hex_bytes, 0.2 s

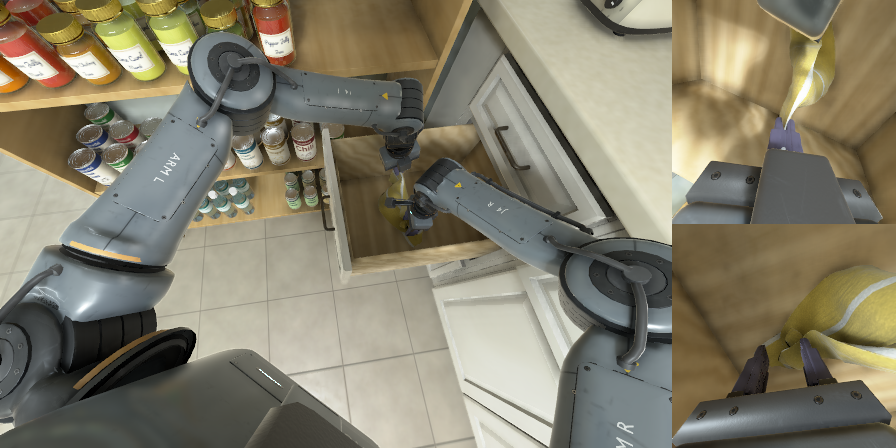R 236 675 257, 2 100 -1, -1 1 100, 45. L 191 582 406, 24 96 15, -92 27 -27, 3. Base. Head 31 69. Camera 1183, 0 93 36, 100 0 0

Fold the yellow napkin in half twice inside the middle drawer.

8168188167E57FA725859800800800800800800FE0800800800800800
